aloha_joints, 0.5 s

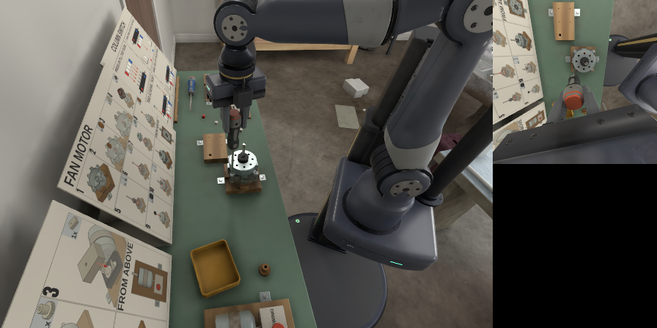R joints 76 15 80 -1 85 58, 153 -386 255, -1 -1 -100, -71 70 0, 31. Torso joints 443. Base. Camera 592 -210 652, -63 -20 -75, -36 93 5
[1.327, 0.257, 1.401, -0.011, 1.475, 1.020, 0.28, 0.443, 0.000, 0.000, 0.000]

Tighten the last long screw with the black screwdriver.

[1.330, 0.279, 1.407, -0.002, 1.454, 1.547, 0.19, 0.442, 0.000, 0.000, 0.000]
